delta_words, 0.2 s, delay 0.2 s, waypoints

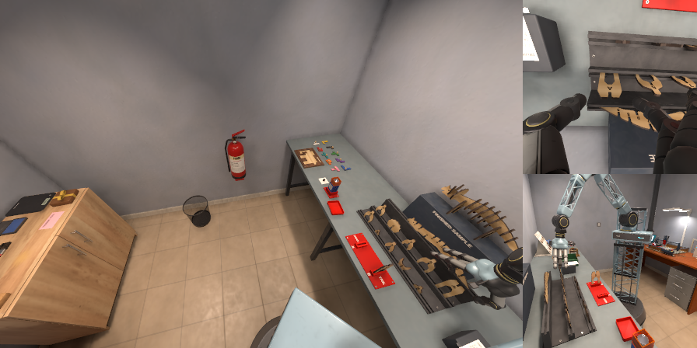R 830 819 181, 12 99 6, -22 -3 98, 80, tips 0 -53 175, 30 124 157, 0 51 178, -30 124 157. Base. Camera 978, 0 71 70, 100 0 0

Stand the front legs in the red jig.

R down 33 away 3 ccw 1 close 13t500507500i500500500m500493500r500500500 B501500500
